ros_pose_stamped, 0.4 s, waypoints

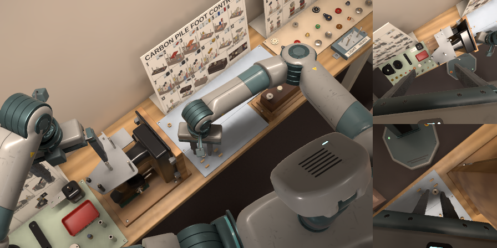R 430 123 40, 0 0 -100, 44 90 0, 36. L 361 451 400, 0 0 -100, 0 -100 0, 128. Base. Camera -54 238 1260, 44 -7 -90, -33 -94 -9
right_pose: {position: {x: 0.4298, y: 0.1225, z: 0.0396}, orientation: {x: -0.226, y: -0.974, z: 0.002, w: 0.001}}
right_gripper: {position: 0.0361}
left_pose: {position: {x: 0.3613, y: 0.4514, z: 0.3998}, orientation: {x: 1.000, y: 0.001, z: -0.001, w: 0.001}}
left_gripper: {position: 0.1280}
base: {forward: 0.0000, left: 0.0000, turn_left: 0.000}

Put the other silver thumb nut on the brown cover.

right_pose: {position: {x: 0.4291, y: 0.1243, z: 0.0150}, orientation: {x: -0.223, y: -0.975, z: -0.001, w: 0.000}}
left_pose: {position: {x: 0.3613, y: 0.4510, z: 0.3999}, orientation: {x: 1.000, y: 0.001, z: -0.001, w: 0.000}}
